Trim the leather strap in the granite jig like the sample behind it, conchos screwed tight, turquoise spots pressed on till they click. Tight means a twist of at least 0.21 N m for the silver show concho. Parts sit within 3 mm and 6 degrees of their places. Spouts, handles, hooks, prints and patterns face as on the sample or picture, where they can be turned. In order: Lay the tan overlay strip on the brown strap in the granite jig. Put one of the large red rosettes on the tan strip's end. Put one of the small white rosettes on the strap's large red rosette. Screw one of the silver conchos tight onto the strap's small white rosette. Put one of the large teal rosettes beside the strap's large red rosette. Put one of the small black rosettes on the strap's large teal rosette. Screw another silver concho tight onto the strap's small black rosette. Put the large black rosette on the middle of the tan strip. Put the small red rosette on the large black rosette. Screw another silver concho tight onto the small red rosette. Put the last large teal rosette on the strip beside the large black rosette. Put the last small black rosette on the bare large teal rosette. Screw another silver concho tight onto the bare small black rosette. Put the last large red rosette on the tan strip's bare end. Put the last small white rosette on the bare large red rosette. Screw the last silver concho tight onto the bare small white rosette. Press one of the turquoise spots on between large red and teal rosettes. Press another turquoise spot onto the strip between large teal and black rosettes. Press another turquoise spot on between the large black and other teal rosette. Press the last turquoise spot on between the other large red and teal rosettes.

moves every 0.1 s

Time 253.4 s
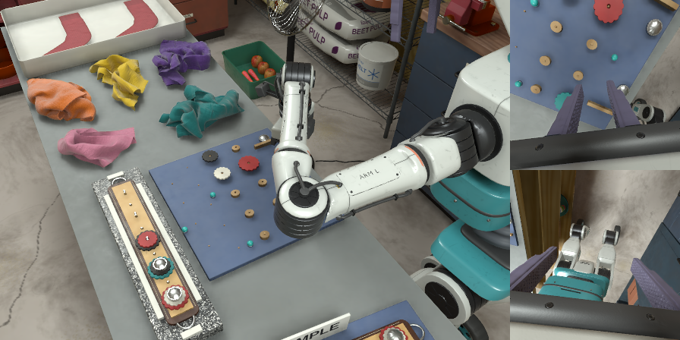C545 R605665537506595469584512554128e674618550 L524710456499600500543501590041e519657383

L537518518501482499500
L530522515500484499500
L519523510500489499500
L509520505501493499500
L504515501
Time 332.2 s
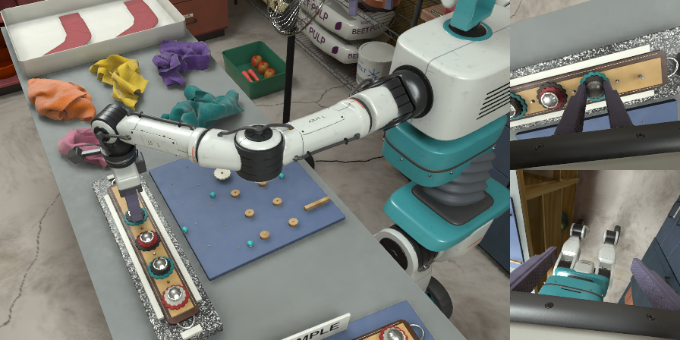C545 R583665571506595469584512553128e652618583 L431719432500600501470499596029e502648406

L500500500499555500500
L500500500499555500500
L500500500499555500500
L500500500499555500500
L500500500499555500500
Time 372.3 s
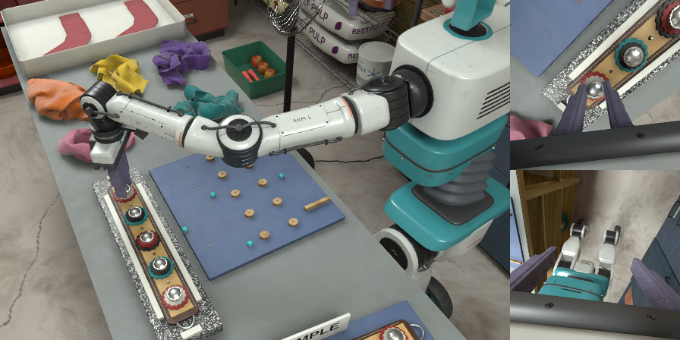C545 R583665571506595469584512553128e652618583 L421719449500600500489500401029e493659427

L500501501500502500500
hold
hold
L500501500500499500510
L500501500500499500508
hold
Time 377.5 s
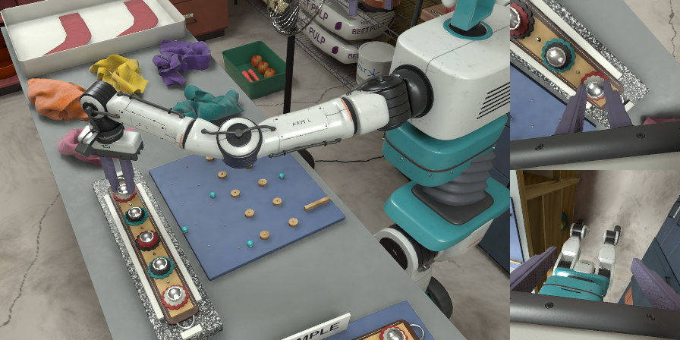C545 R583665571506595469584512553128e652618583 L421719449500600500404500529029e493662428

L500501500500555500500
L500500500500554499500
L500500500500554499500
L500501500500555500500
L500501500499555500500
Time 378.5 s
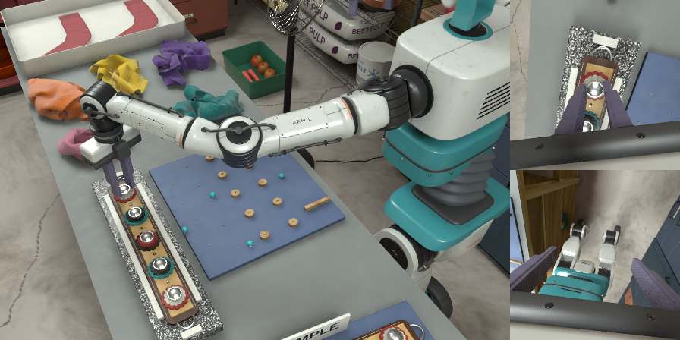C545 R583665571506595469584512553128e652618583 L421719450500600500571500570029e493661428

L500501500499555500500
L500501501499554500500
L500501501500554500500e499496499
L500501501500555500500
L500501500500555500500
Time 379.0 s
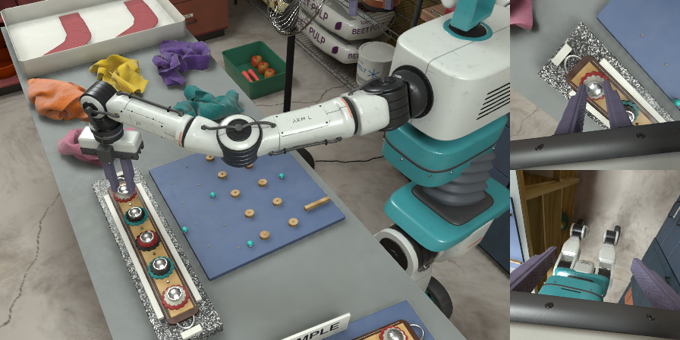C545 R583665571506595469584512553128e652618583 L421719450500600500597500475029e493660427

L500501500500555500500
L500501500500555500500
L500501500500555499500
L500501500500555499500
L500501500500555500500
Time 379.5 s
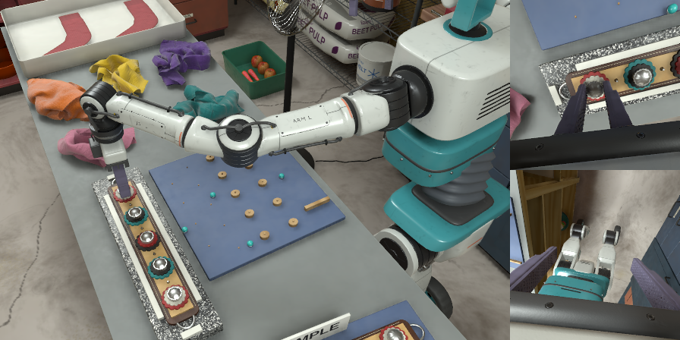C545 R583665571506595469584512553128e652618583 L421719449500600500528500404029e493660427

L500501500500551500500
L500501500500531500500
L500501501500511500500
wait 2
L500501500500500500510
L500501500500500500509
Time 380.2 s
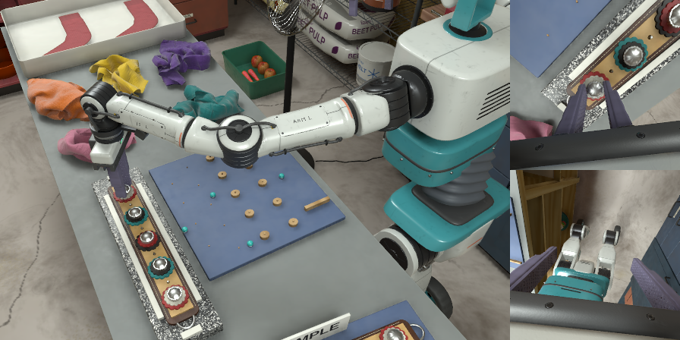C545 R583665571506595469584512553128e652618583 L421719449500600500489500401029e493660427

hold
hold
L500500500499496500500
L500500500500477500500
L500500500500456500500
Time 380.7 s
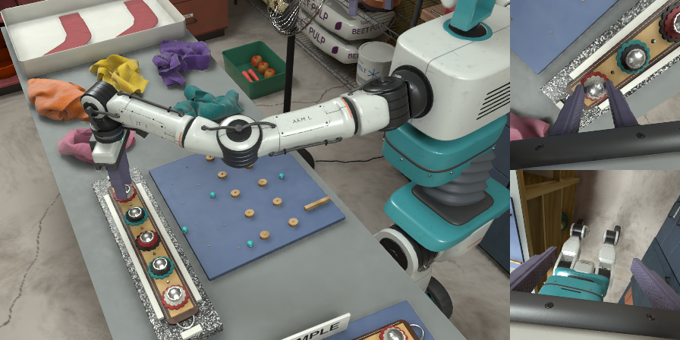C545 R583665571506595469584512553128e652618583 L421719450500600500504500400038e493660427

L500500500500447500500
L500500501500445500500e500497500
L500500500500445500500
L499499499500445500500
L500500500500445500500
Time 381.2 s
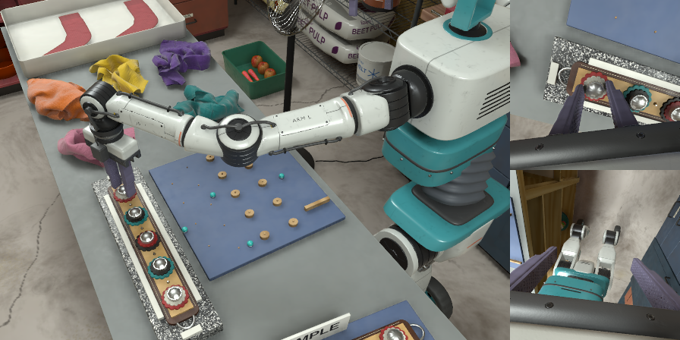C545 R583665571506595469584512553128e652618583 L421719450500600500587500451038e493659428

L500500501500446500500
L500500500500446500500
L500500500500445500500
L500500500500445500500
L500500500500446500500
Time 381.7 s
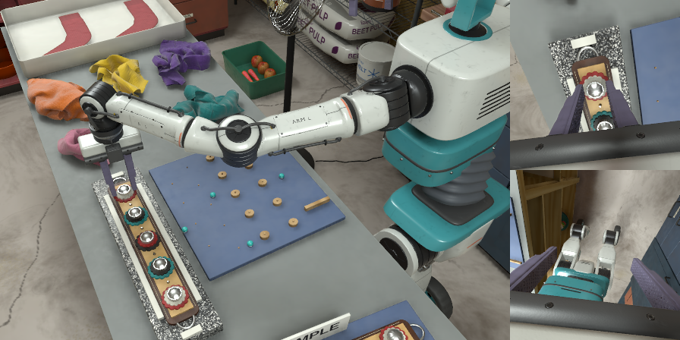C545 R583665571506595469584512553128e652618583 L421719450500600500587500550038e493660428

L500500500500446500500
L500500500500445500500
L500501500500445500500
L500500500500445500500e501499499
L500500500500445500500
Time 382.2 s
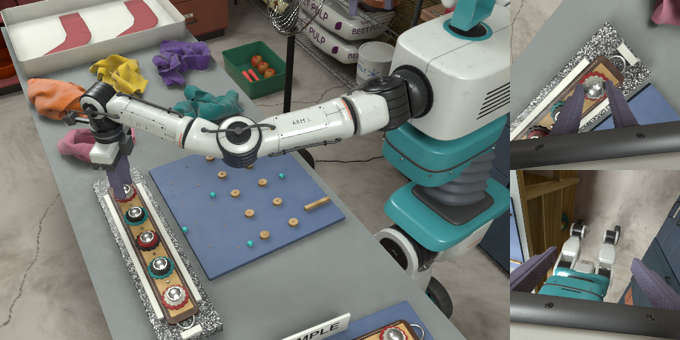C545 R583665571506595469584512553128e652618583 L421719450500600500502500600038e493661428

L500500500500445500500
L500500500500446500500
L500500499500446500500
L500500499500445500500
L500500500500445500500
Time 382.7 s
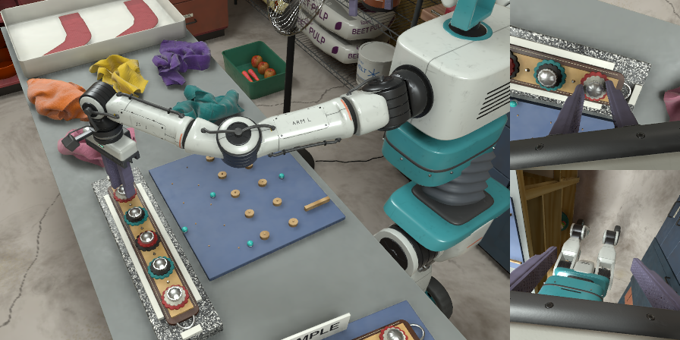C545 R583665571506595469584512553128e652618583 L421719449500600500415500553038e493662429

L500500500500445500500e500498499
L501500500500445500500
L500500500500445501500
L500500500500446501500
L500500500500446500500
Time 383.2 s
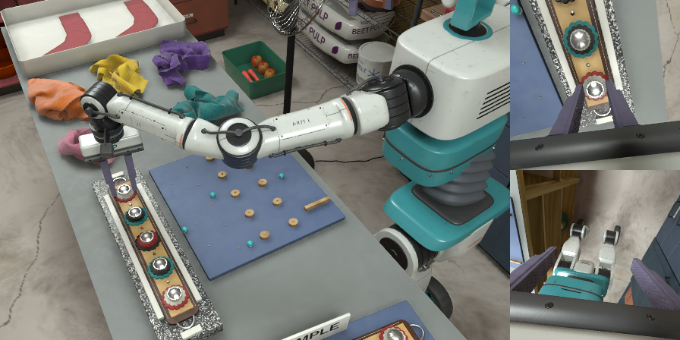C545 R583665571506595469584512553128e652618583 L421719450500600500411500455038e493662428

L500500500500449500500
L500500500500468500500
L500500500500489500500
hold
L500500500500500500462
hold
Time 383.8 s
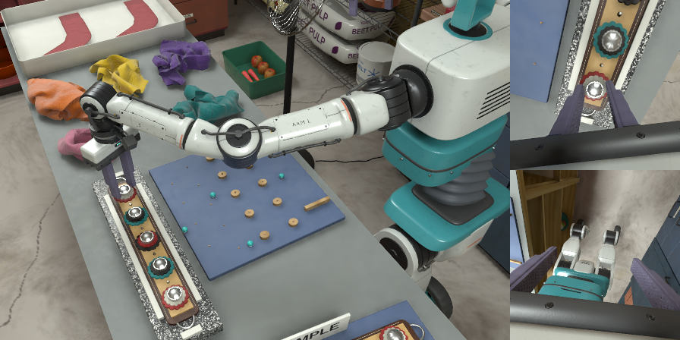C545 R583665571506595469584512553128e652618583 L421719449500600500443500418038e493662429

hold
hold
hold
hold
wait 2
L500500500500523500500
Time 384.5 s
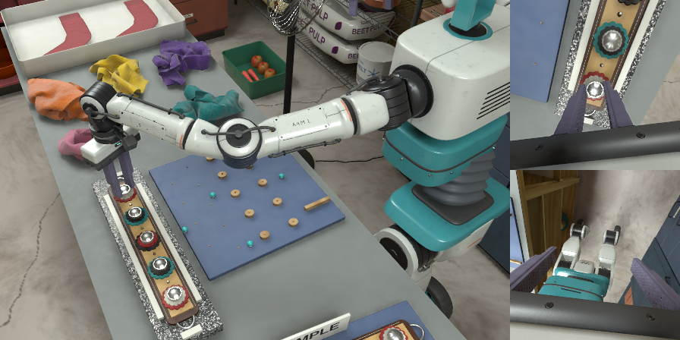C545 R583665571506595469584512553128e652618583 L421719449500600500440500420029e493662429

L500500500500546500500
L500500500500554500500
L500500500500554500500
L500500500500555500500
L500500500500555500500e499497499
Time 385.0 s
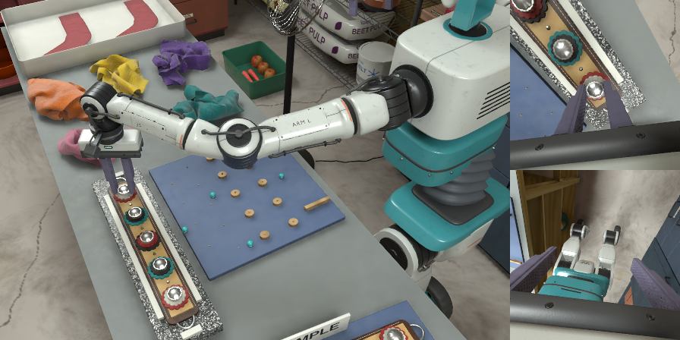C545 R583665571506595469584512553128e652618583 L421719449500600500400500510029e493662428

L500500500500555500500
L500500500500554500500
L499500500500554500500
L499500500500555500500
L500500500499555500500
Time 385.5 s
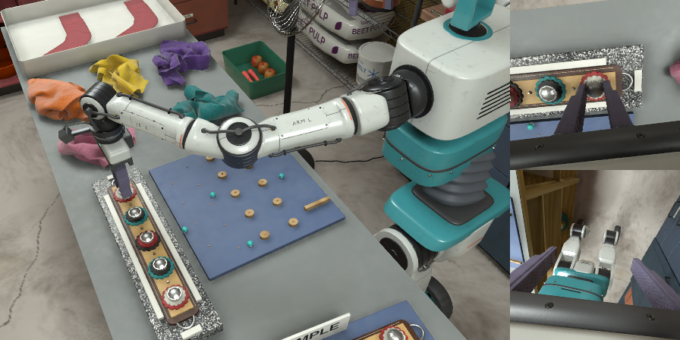C545 R583665571506595469584512553128e652618583 L421719449500600500457500590029e493661428

L500500500499555500500
L500500500499555500500
L499501501499554500500e499496501
L499501501499554500500
L500501501499555500500
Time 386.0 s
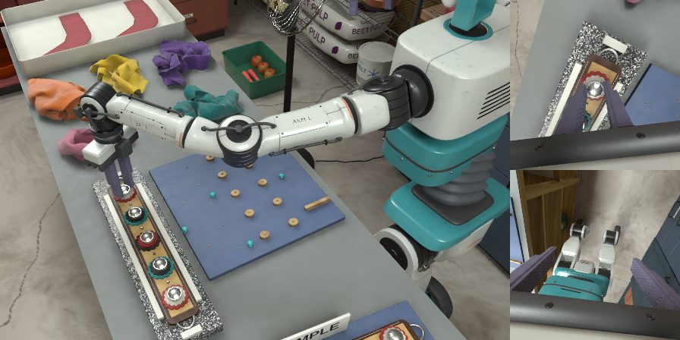C545 R583665571506595469584512553128e652618583 L421719449500600500555500584029e493660428

L500501501499555500500
L500501501500555500500
L500501501500555500500
L500501501500555500500
L500501501500555500500
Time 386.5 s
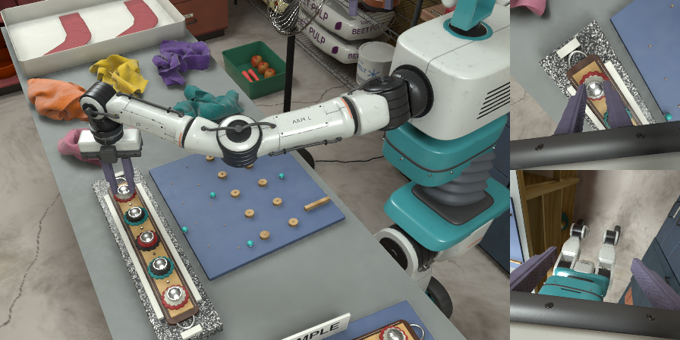C545 R583665571506595469584512553128e652618583 L421719449500600500600500495029e493660428

L500501501500555500500
L500501501500555500500
L500501501500555500500
L500501501500554500500
L500501501500554499500
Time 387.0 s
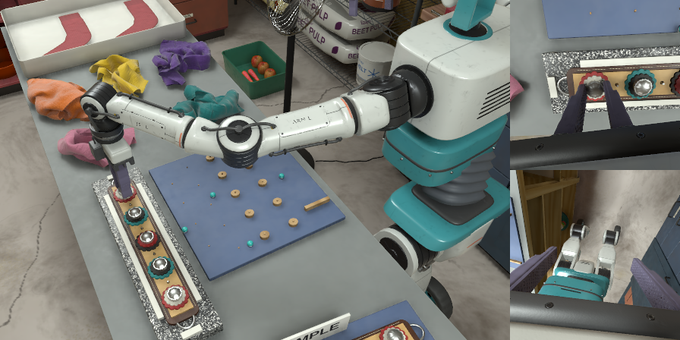C545 R583665571506595469584512553128e652618583 L421719449500600500548500412029e493660427

L500501501500555499500
L501501501500551500500e500497497
L501501501500532500500
L501501501500512500500
hold
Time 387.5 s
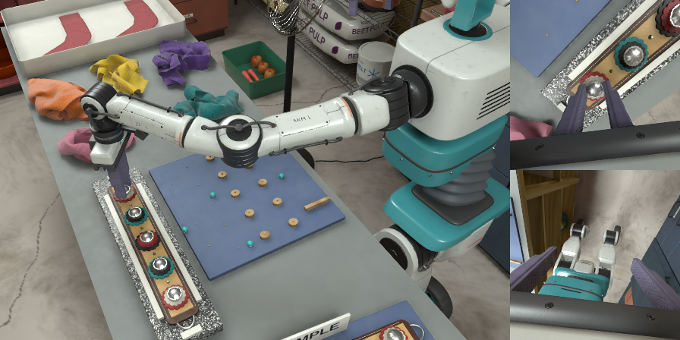C545 R583665571506595469584512553128e652618583 L421719449500600500489500401029e493659427

hold
L500501501500499499510
L500501501500499499508
hold
hold
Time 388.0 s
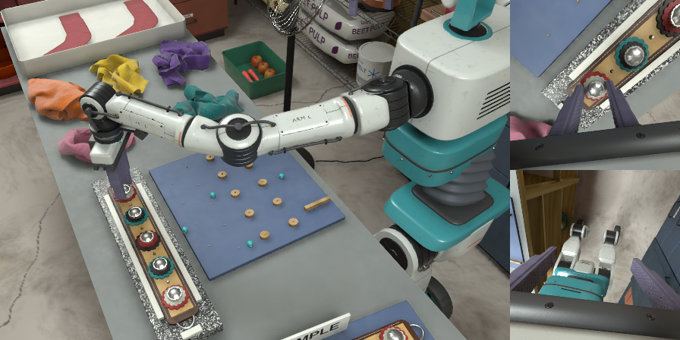C545 R583665571506595469584512553128e652618583 L421719450501600500490500401039e493659428

hold
hold
L501500499500496500500
L500500499500477500500
L500500500500457501500
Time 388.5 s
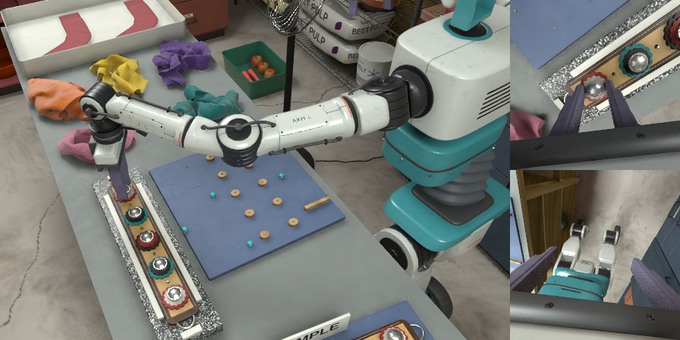C545 R583665571506595469584512553128e652618583 L421720450500600500514500401037e493659428

L500500500499447500500
L500499500500445500500
L500500501500445500500
L500500500500446500500
L500500500500446500500
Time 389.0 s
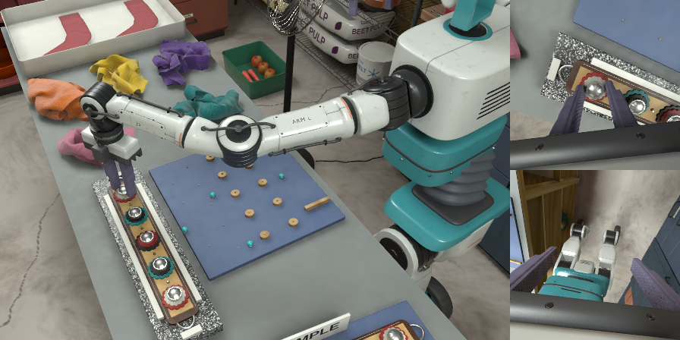C545 R583665571506595469584512553128e652618583 L421719450500600500592500460037e493660428

L500500500500445500500e500497499
L500500500500445500500
L499500500500445501500
L500501500500445500500
L500500500500445500500
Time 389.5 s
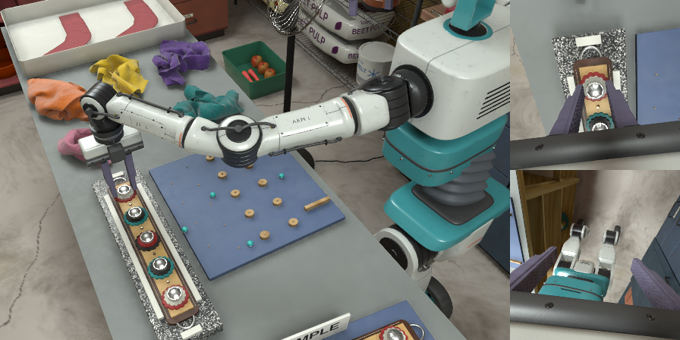C545 R583665571506595469584512553128e652618583 L421720450500600500581500559037e493660428

L500500500500446500500
L500500500500446500500
L500500500500445500500
L500500500500445500500
L500500500500446500500
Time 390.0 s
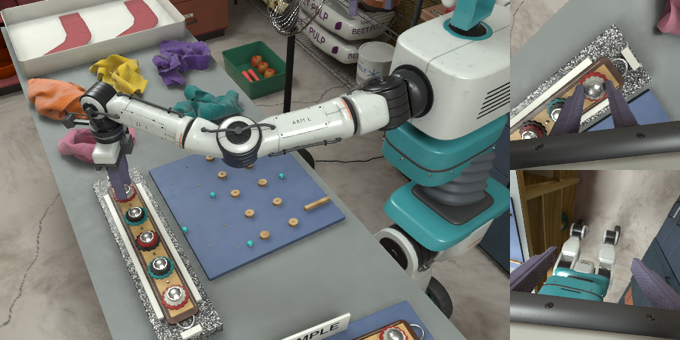C545 R583665571506595469584512553128e652618583 L421719450500600500492500600037e493661428

L500500499500446500500
L500500499500445500500e500497499
L500500500500445500500
L500499500500445501500
L501500500500445500500
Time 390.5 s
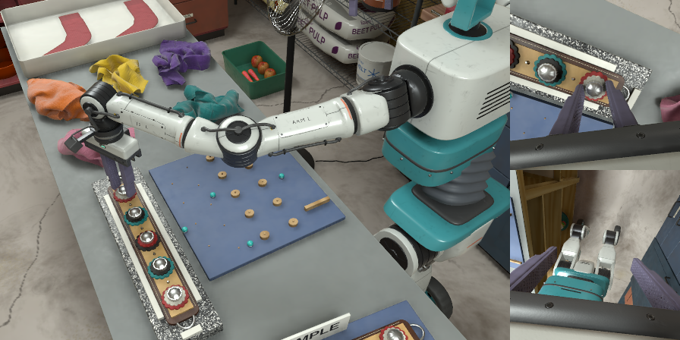C545 R583665571506595469584512553128e652618583 L421719450500600499410500544037e493661428

L500500499500445500500
L500500500500446501500
L500500500500446501500
L500500500500445500500
L500500501501445500500
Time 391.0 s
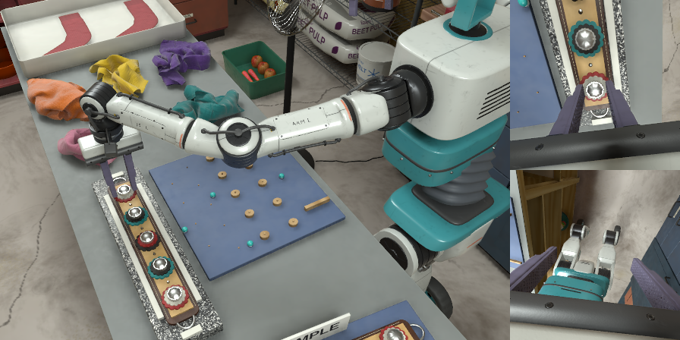C545 R583665571506595469584512553128e652618583 L421719449501600500416500445037e493662429

L500500501500449501500
L500500500500468500500
L500500500500489500500
hold
L500500500500500500463
hold
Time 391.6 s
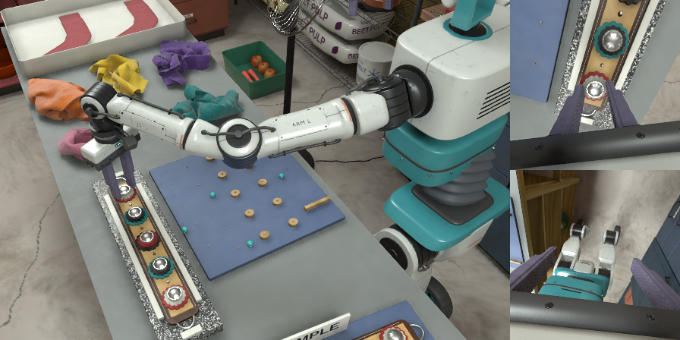C545 R583665571506595469584512553128e652618583 L421719450500600500443500418037e493663429

hold
hold
hold
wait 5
L501500501
hold
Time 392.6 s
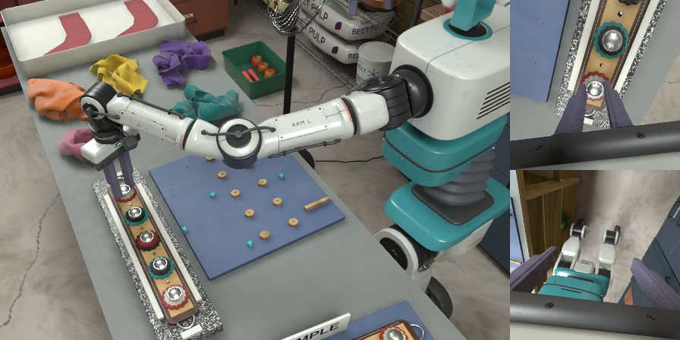C545 R583665571506595469584512553128e652618583 L421719449500600500443500418029e493663429

hold
L501500501500522500500
L501500501500543500500
L500501501500551500500
L500501500500552499500e501495499
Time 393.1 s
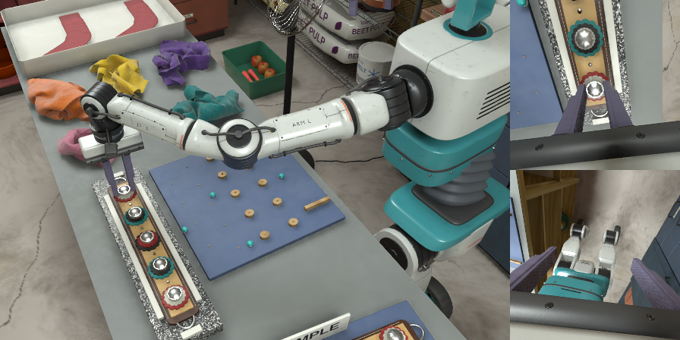C545 R583665571506595469584512553128e652618583 L421719450500600500407500464029e493662428

L500501500500552499500
L500500500500552500500
L500501500500551500500
L500501500500551499500
L500501501500551499500
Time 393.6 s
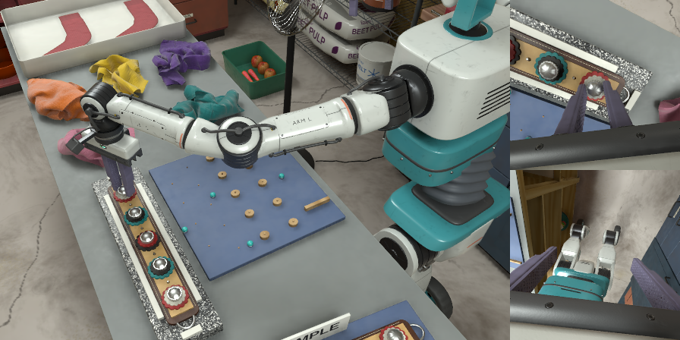C545 R583665571506595469584512553128e652618583 L421719450500600500418500557029e493661428

L499501501500552500500
L499501501500552500500
L499501501499551500500
L499501501499551500500
L499501501500552500500
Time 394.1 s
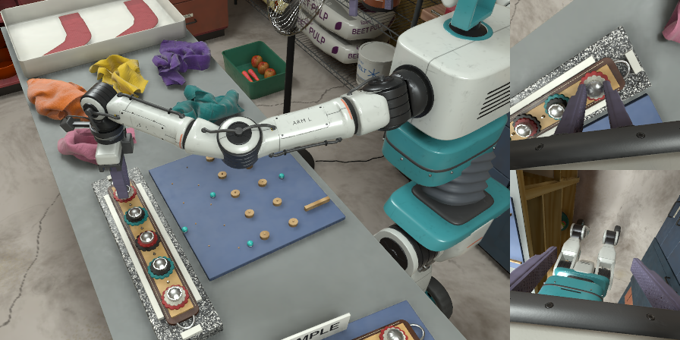C545 R583665571506595469584512553128e652618583 L421719449500600500501500600029e493661428

L499501501500551500500
L499501501500551500500
L499501502500552500500
L499501502500552500500
L499501502500551500500
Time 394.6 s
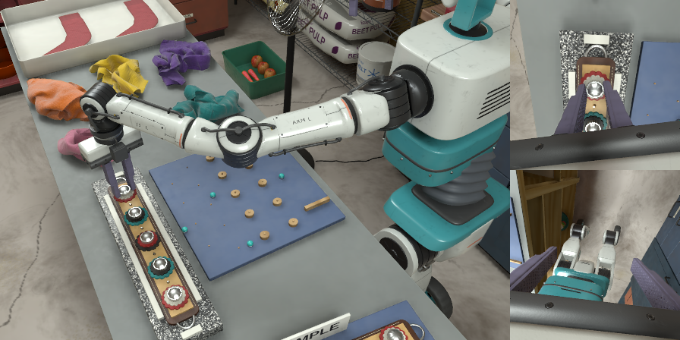C545 R583665571506595469584512553128e652618583 L421719449500600500583500556029e493661428

L499501502500551500500e500496499
L500501502500552500500
L500501502500552500500
L500501502500551500500
L500501502500551500500
